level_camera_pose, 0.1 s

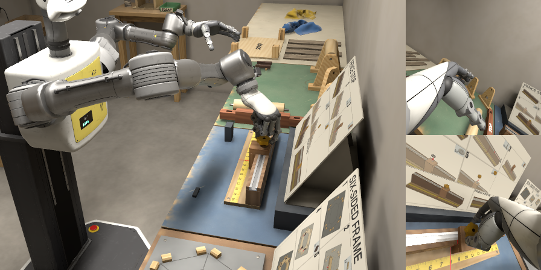R 174 632 1098, 0 100 0, 67 0 -74, 21, tips 14 25 134, 18 74 135, 7 49 68, -11 47 60. L 74 487 1605, 54 38 -75, -84 22 -49, 104, tips 9 10 133, 25 -112 135, 6 -113 135, -11 -113 131. Base. Camera 750, -1 49 87, 100 2 0
R544658525500600500567500426021t500500500i500500500m500500500r500500500 L518622651554538425416522451104t500500500i500500500m500500500r500500500 B500500500

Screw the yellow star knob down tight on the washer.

R543658524500600500560500420006t503536487i504467487 L518621651554538425416522451104
